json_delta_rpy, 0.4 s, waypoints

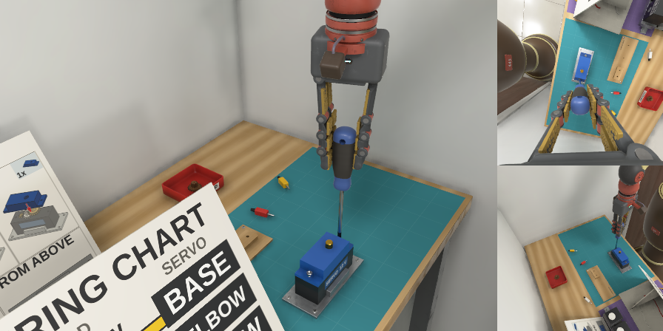R 486 -15 221, -1 1 -100, 98 22 0, 31. Camera 238 565 613, 49 -68 -55, -83 -56 -5

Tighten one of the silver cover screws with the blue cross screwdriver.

{"arm": {"position": {"x": 0.5, "y": 2.5, "z": 0.7}, "rotation": {"roll": 0.1, "pitch": -0.1, "yaw": 54.0}, "grip": 0.16}}
